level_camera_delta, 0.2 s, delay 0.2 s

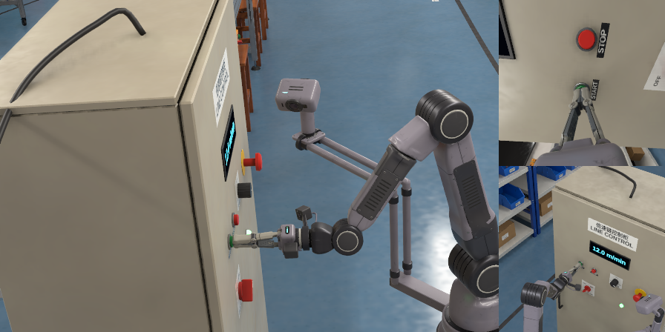R -95 835 1338, -100 0 7, 2 94 34, 0. Camera 2105, -4 45 89, 100 10 0

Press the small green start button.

R527499536500500500501
